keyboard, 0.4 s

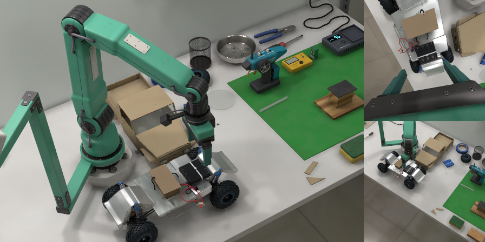R -27 1216 1140, 0 100 0, -40 0 92, 94. Camera 1429, -4 70 72, 100 6 0

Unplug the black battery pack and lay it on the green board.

> a8 f34 w3 q2
